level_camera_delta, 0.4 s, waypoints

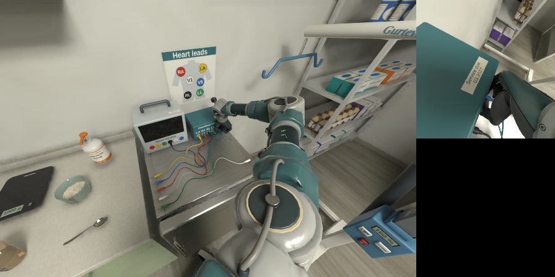R 67 585 660, -39 92 5, 85 34 41, 3, tips 15 33 106, 19 57 109, 7 45 63, -10 43 56, -22 42 51. Base. Head -53 44. Camera 1472, 0 70 71, 100 0 0

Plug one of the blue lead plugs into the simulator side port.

R494467436500500500521t501486502i498518499m500498508r500498506l500498506 B500500500
